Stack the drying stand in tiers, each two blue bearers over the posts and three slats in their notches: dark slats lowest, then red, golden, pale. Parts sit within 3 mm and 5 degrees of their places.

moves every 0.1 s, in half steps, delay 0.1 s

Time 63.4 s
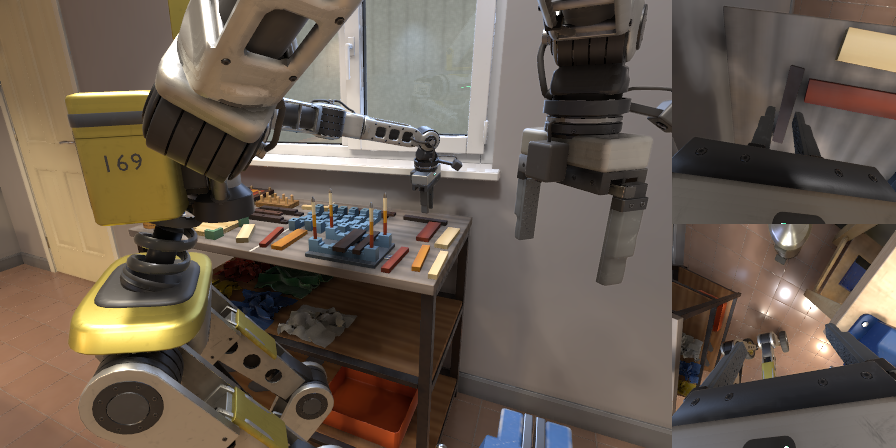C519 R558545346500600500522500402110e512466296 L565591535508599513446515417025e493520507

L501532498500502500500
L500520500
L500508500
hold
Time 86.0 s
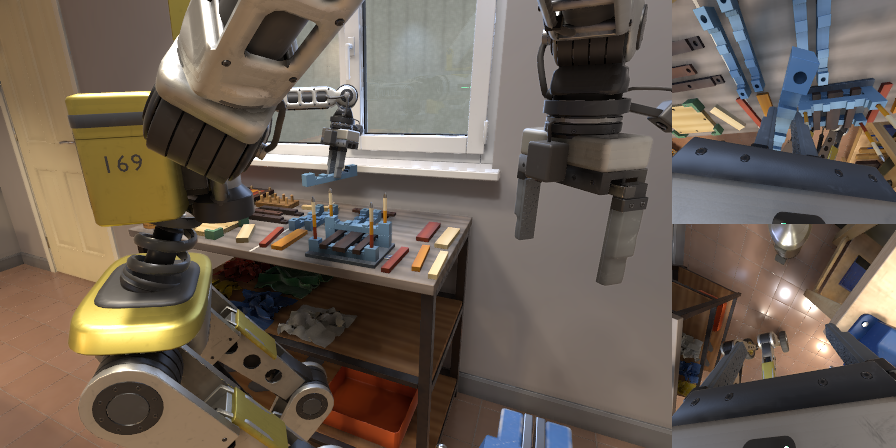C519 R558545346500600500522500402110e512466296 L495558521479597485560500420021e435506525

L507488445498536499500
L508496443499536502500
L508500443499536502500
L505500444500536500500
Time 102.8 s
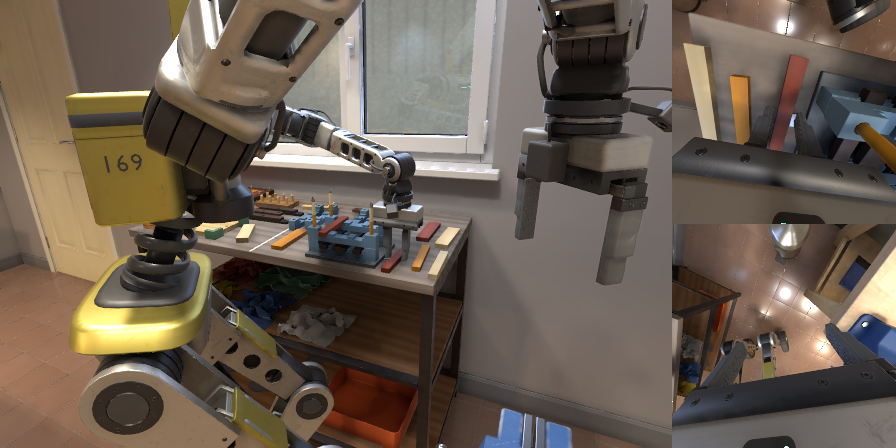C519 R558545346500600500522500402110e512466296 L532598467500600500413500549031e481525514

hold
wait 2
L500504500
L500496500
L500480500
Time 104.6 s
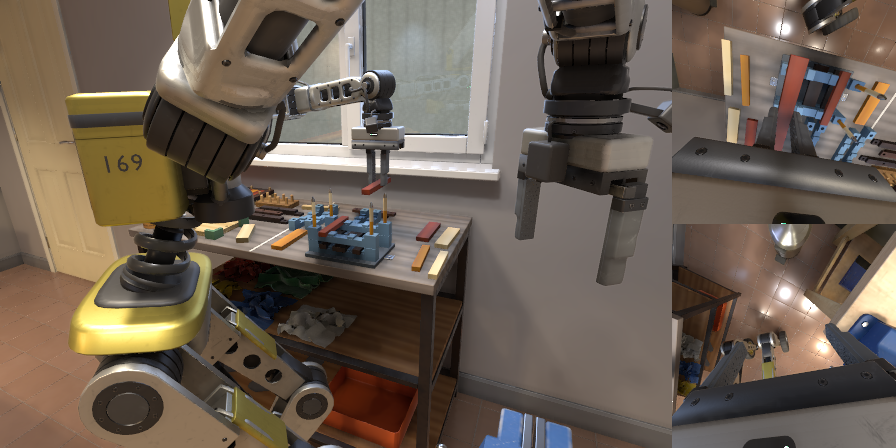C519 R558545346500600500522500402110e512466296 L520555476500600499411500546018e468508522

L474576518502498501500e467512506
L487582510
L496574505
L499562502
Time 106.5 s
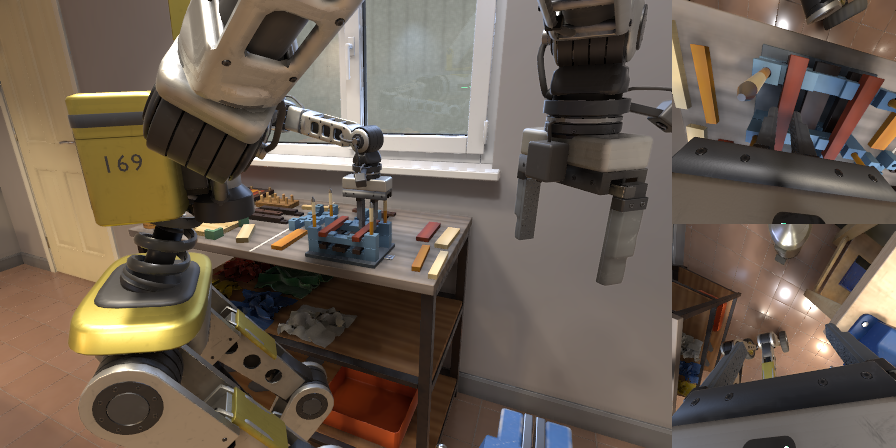C519 R558545346500600500522500402110e512466296 L516583479500600500411500545018e461515524

hold
L500500500
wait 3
L500500500500500500510
L500500500500500500509
hold
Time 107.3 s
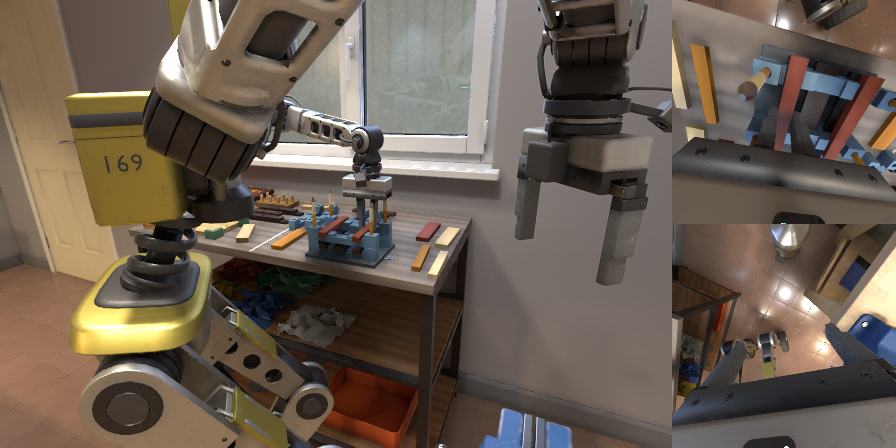C519 R558545346500600500522500402110e512466296 L516583479500600500411500546018e461515524

hold
L500498500
L500490500
L500474500
L500448500
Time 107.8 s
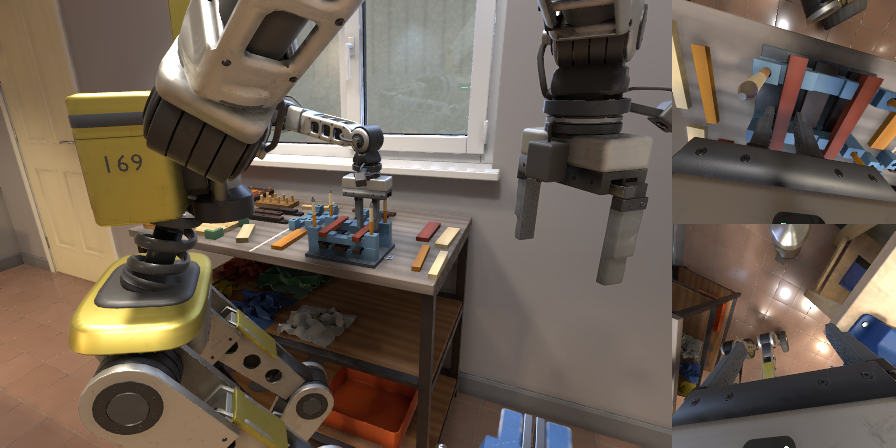C519 R558545346500600500522500402110e512466296 L516583479500600500411500546027e460515524

L500426500
L504410501
L514410508498500499518
L531426521497500501500
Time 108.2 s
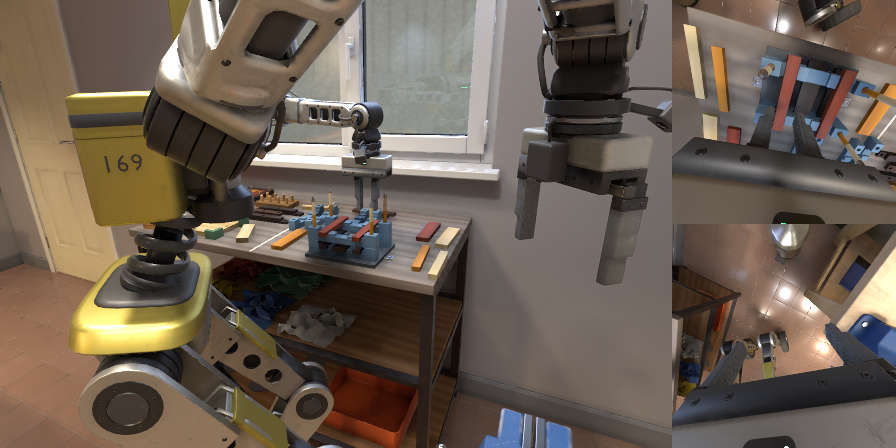C519 R558545346500600500522500402110e512466296 L516568479500600500411500546027e460511524

L548452532497500503500
L566486541494500504500
L575516549494500504500
L578540552495500502500
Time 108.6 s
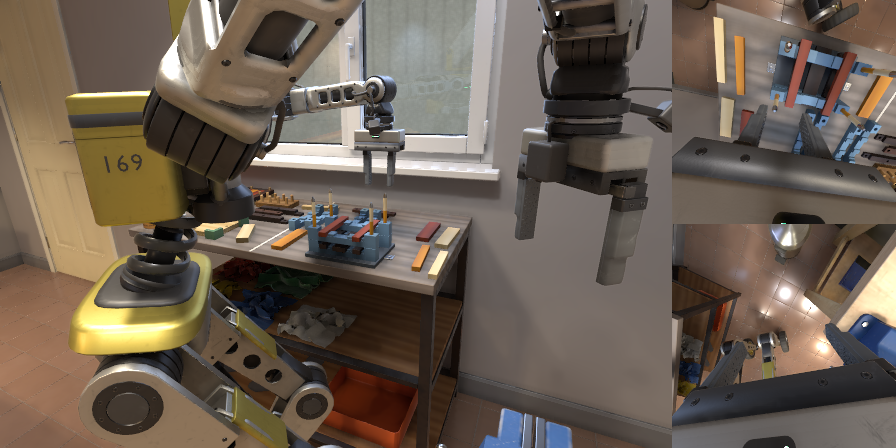C519 R558545346500600500522500402110e512466296 L525557486498600497411500545045e464509523

L576556552495502502500e545514483
L575566551495502502500e551514479
L573570548496500500500
L573570548496500500500
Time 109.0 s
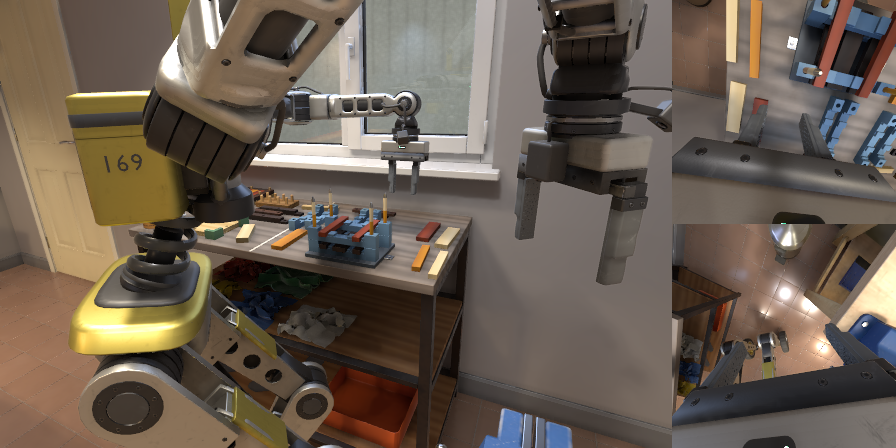C519 R558545346500600500522500402110e512466296 L542567497495600492411500546045e475512520

L568570546497502503500
L559568541497502501500
L546560531498500499500
L529546520500500500500
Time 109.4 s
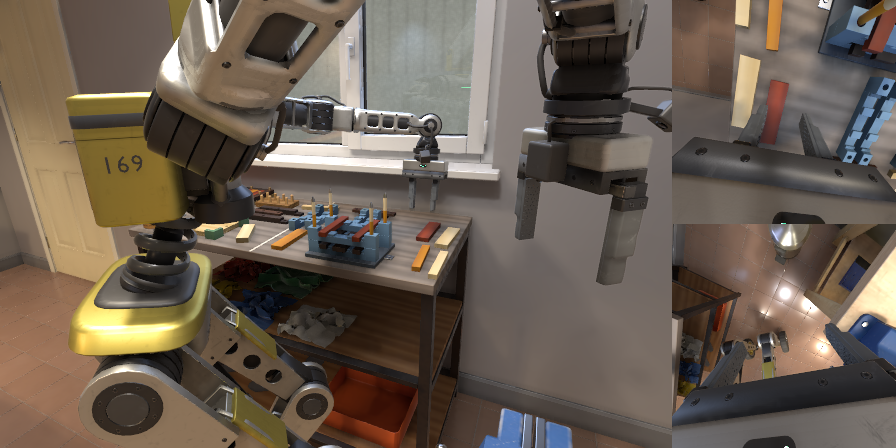C519 R558545346500600500522500402110e512466296 L556582506494599488412500547045e488518512

L515532510
L507518505
L501508503
hold
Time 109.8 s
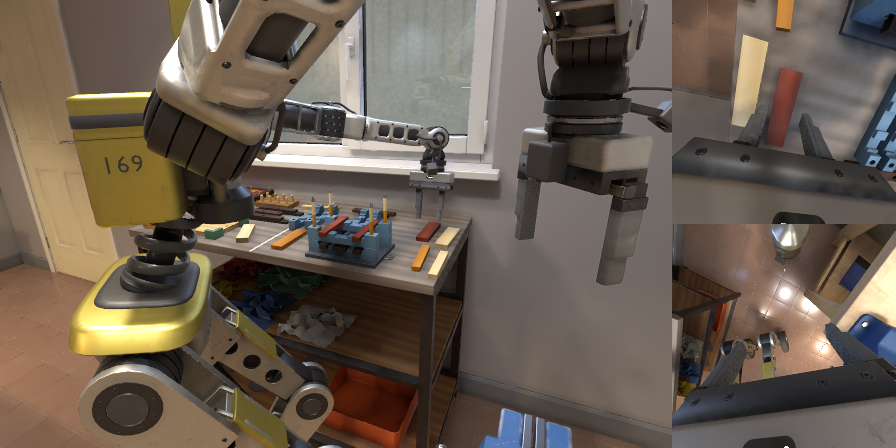C519 R558545346500600500522500402110e512466296 L560589509493599488412500547045e494521507

hold
hold
L500512500
L500524500
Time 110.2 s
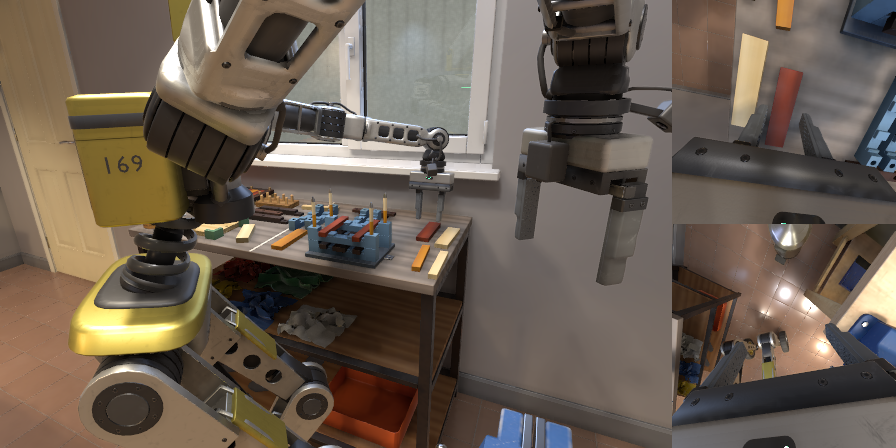C519 R558545346500600500522500402110e512466296 L560589509494599488412500547045e493521507

L501536498
L501540498
L500532500
L500520500
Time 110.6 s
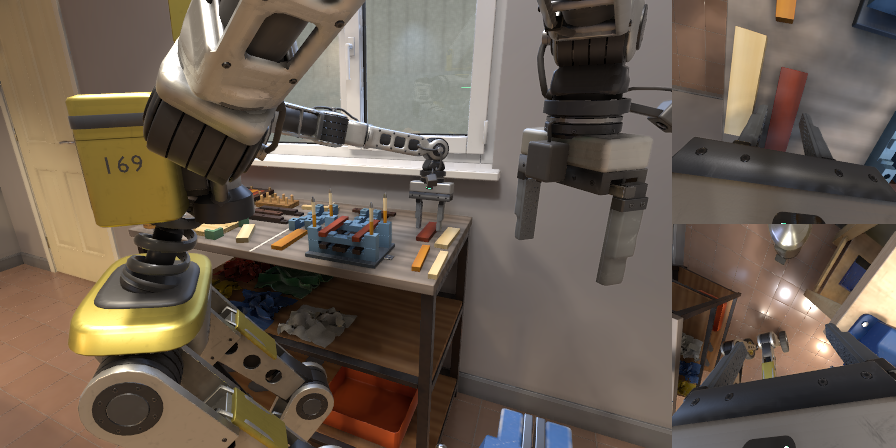C519 R558545346500600500522500402110e512466296 L560596509493599488412500547045e495524505

L500510500
hold
hold
L500500500500500500460
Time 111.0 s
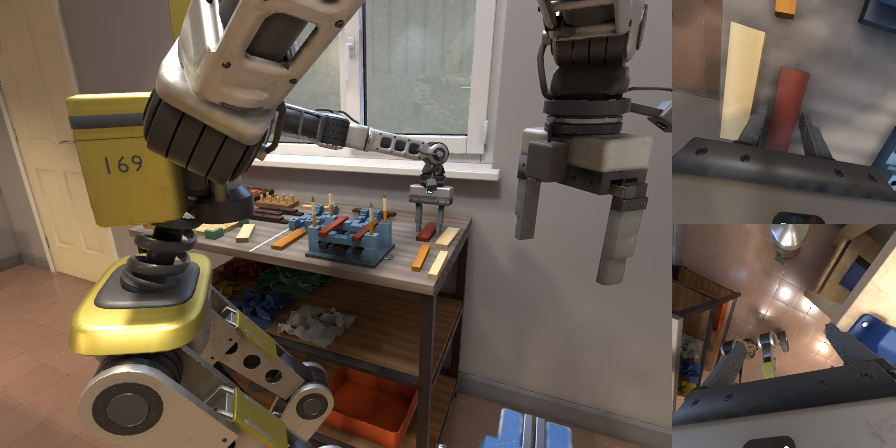C519 R558545346500600500522500402110e512466296 L560599509493599488412500547045e495526504

L500500500500500500460
L500500500500500500460
L500500500500500500490
L500498500500500500490
L500488500500500500490
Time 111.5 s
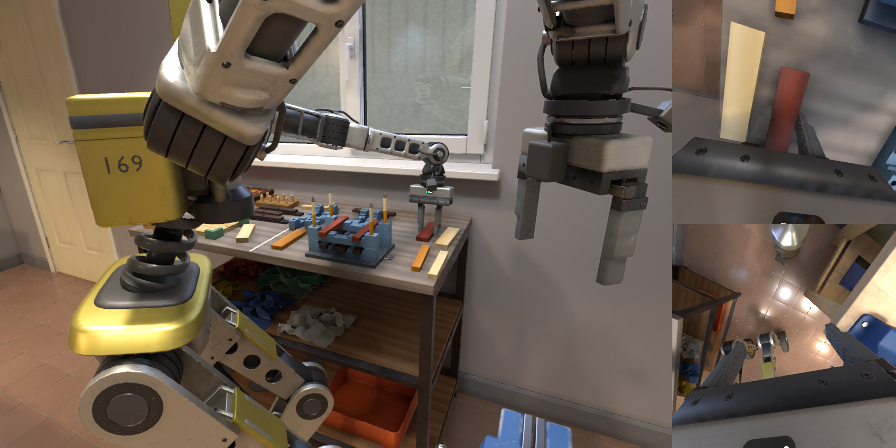C519 R558545346500600500522500402110e512466296 L560599509493599488412500547033e495526504

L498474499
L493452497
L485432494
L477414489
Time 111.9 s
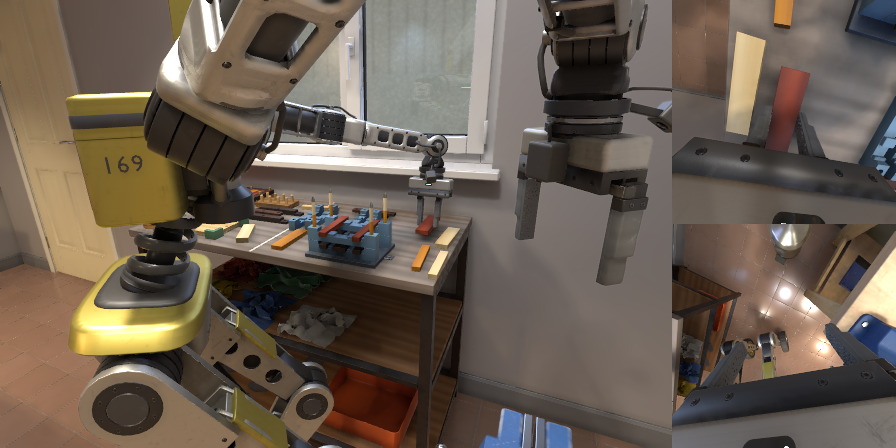C519 R558545346500600500522500402110e512466296 L560593508494599488412500547033e493523506

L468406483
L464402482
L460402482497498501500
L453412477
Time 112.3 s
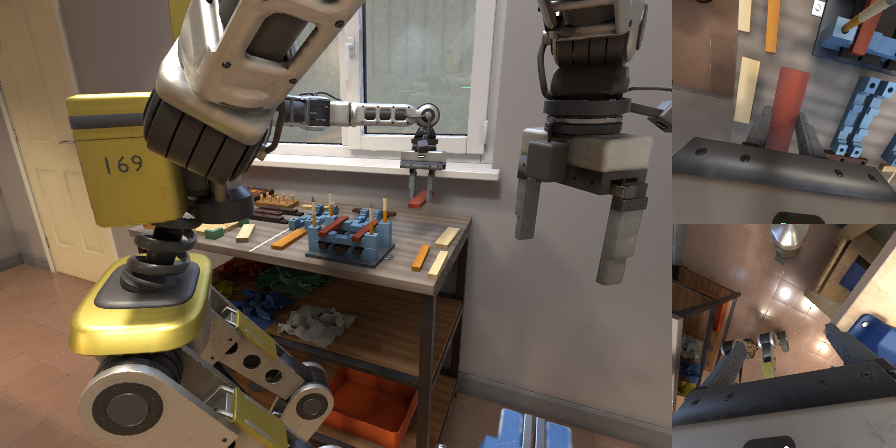C519 R558545346500600500522500402110e512466296 L552571505494599488412500547034e485515514

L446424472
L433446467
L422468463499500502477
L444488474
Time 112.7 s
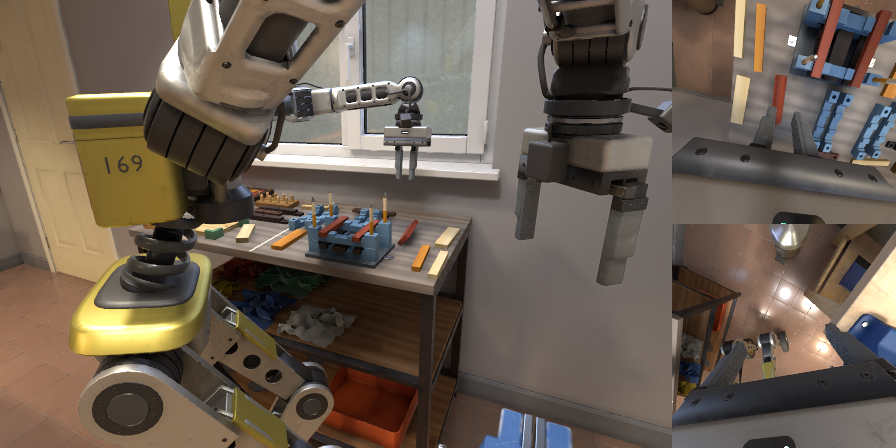C519 R558545346500600500522500402110e512466296 L542557500494599488411500546023e474510520

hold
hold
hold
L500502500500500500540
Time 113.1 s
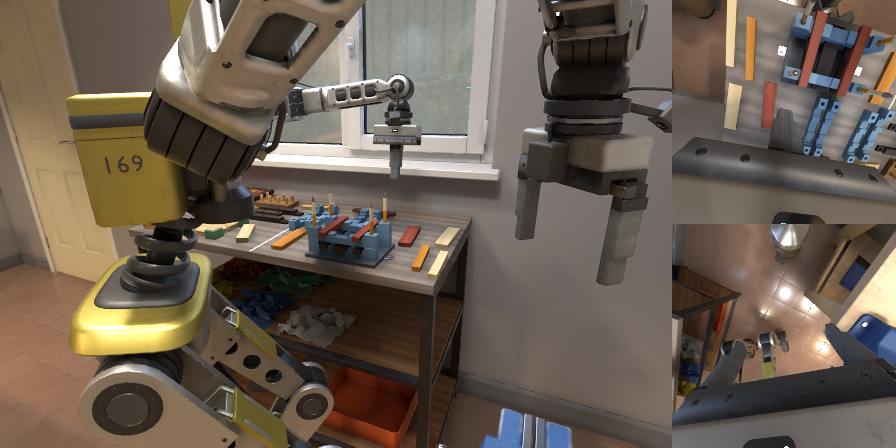C519 R558545346500600500522500402110e512466296 L535556496494599488411500546000e469509522

L503510503500500500540
L510522508500498500538
L521544513500496500500
L529566518500494500500
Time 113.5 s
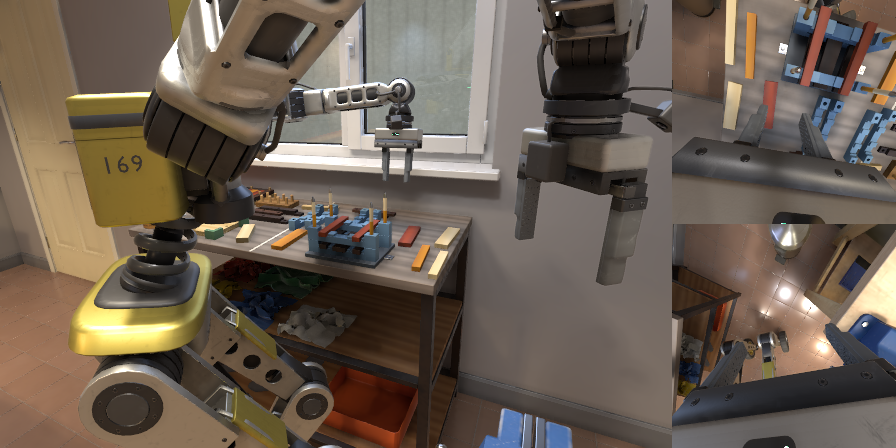C519 R558545346500600500522500402110e512466296 L536559497494599488411500545045e469510522

L534582524500492500500
L537590525500492500500
L536588523501494498500
L529578518501494498500
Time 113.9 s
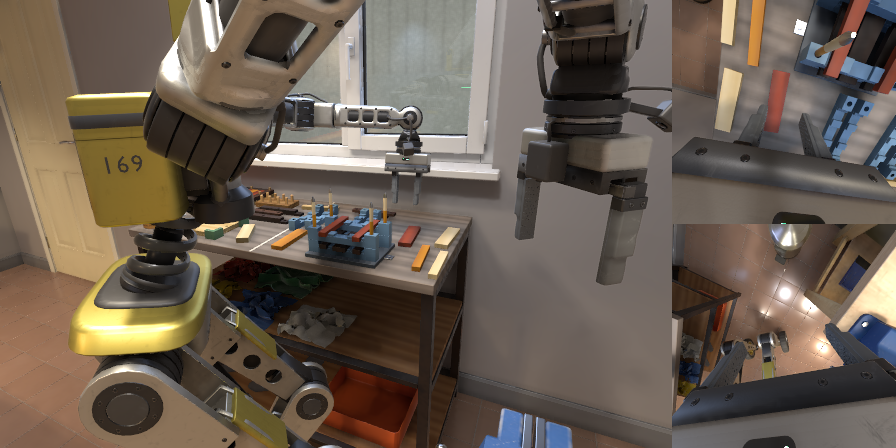C519 R558545346500600500522500402110e512466296 L544577502494599487408500540045e475516519

L518558514
L510538508
L506520502
L502510501
